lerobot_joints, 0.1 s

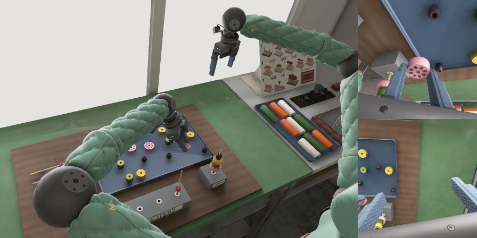R joints 131 50 -112 95 -64 98 -138, 762 -337 1198, 0 0 -100, 0 -100 0, 110. L joints 117 26 -113 103 141 -67 99, 660 -64 994, -38 -32 -87, 64 -77 0, 35. Torso joints 542. Base. Camera 208 533 1809, 48 -56 -67, -68 -72 12
{"right_j1.pos": 130.9, "right_j2.pos": 50.3, "right_j3.pos": -111.8, "right_j4.pos": 95.2, "right_j5.pos": -64.4, "right_j6.pos": 98.2, "right_j7.pos": -138.2, "right_grip.pos": 100, "left_j1.pos": 116.5, "left_j2.pos": 25.9, "left_j3.pos": -113.5, "left_j4.pos": 103.3, "left_j5.pos": 141.2, "left_j6.pos": -66.6, "left_j7.pos": 99.0, "left_grip.pos": 31, "t1.pos": 542.2, "forward.pos": 0.0, "left.pos": 0.0, "turn_left.pos": 0.0}

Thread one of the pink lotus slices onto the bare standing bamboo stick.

{"right_j1.pos": 130.8, "right_j2.pos": 50.3, "right_j3.pos": -111.9, "right_j4.pos": 95.2, "right_j5.pos": -64.4, "right_j6.pos": 98.2, "right_j7.pos": -138.2, "right_grip.pos": 100, "left_j1.pos": 119.5, "left_j2.pos": 30.7, "left_j3.pos": -113.7, "left_j4.pos": 107.3, "left_j5.pos": 142.5, "left_j6.pos": -68.0, "left_j7.pos": 100.0, "left_grip.pos": 31, "t1.pos": 542.5, "forward.pos": 0.0, "left.pos": 0.0, "turn_left.pos": 0.0}
